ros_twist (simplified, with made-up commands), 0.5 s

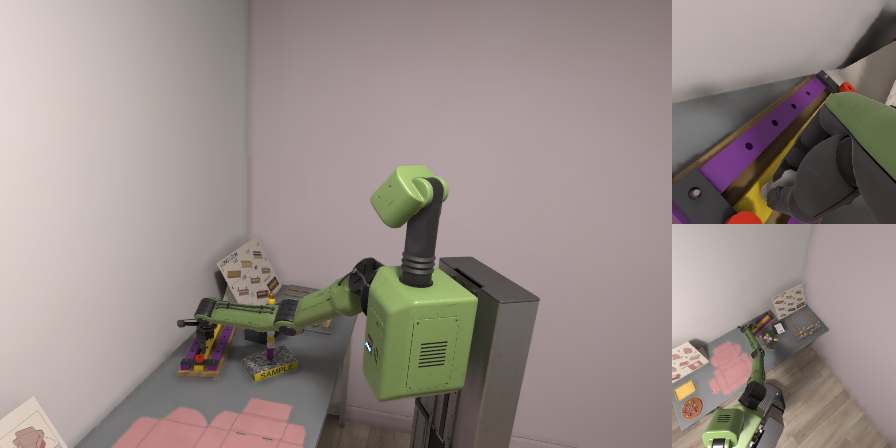R 502 -637 70, 0 0 -100, 6 -100 0, 0, tips 15 37 124, 16 56 126, 7 45 63, -10 42 56. Base. Camera 420 694 895, -26 -93 -26, -97 25 6

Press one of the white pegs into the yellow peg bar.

twist: {linear: {x: -0.001, y: 0.007, z: -0.023}, angular: {x: 0.00, y: 0.01, z: 0.09}}
gripper: {position: 0.000}
thumb: {thumb_x: 0.000, thumb_y: 0.000, thumb_z: 0.000}
index: {index_x: 0.000, index_y: 0.000, index_z: 0.000}
middle: {middle_x: 0.000, middle_y: 0.000, middle_z: 0.000}
ring: {ring_x: 0.000, ring_y: 0.000, ring_z: 0.000}
cmd_vel: {linear: {x: 0.000, y: 0.000}, angular: {z: 0.000}}
